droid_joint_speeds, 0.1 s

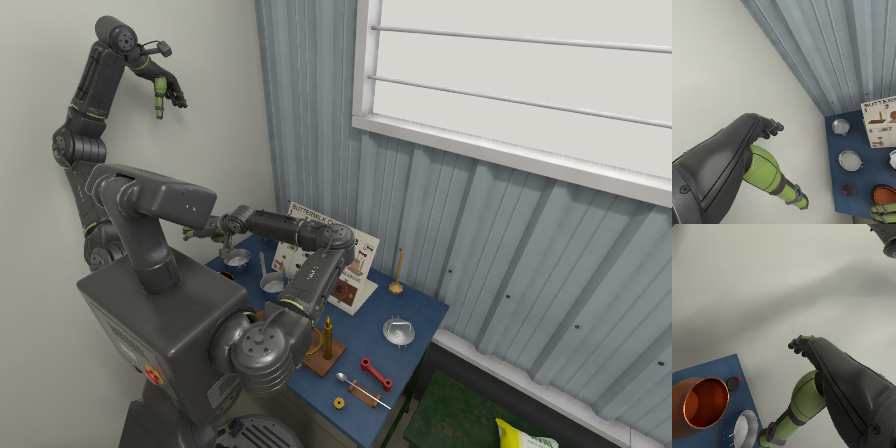R joints 92 -6 -93 94 86 -29 -22, 311 291 298, 24 43 -87, -48 83 27, 96, tips 15 -24 116, 21 118 117, 4 118 118, -13 119 114, -29 116 94. L joints 152 53 -95 67 85 -116 29, 395 434 681, 0 0 -100, -92 -39 0, 96, tips 15 12 123, 21 -106 124, 4 -106 125, -13 -107 122, -28 -104 102. Torso joints 451. Base. Camera -165 -481 961, 70 42 -58, 53 -85 2

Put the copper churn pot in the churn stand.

[-0.56, -0.16, -0.03, -0.33, 0.02, -0.36, -0.89, 0.00, 0.000, 0.000, 0.000, 0.000, 0.000, 0.000, 0.000, 0.000, 0.000, 0.000, 0.000, 0.000, 0.000, 0.000, 0.000, 0.00, 0.00, 0.00, 0.00, 0.00, 0.01, 0.00, 0.00, 0.000, 0.000, 0.000, 0.000, 0.000, 0.000, 0.000, 0.000, 0.000, 0.000, 0.000, 0.000, 0.000, 0.000, 0.000, 0.001, 0.000, 0.000, 0.00]
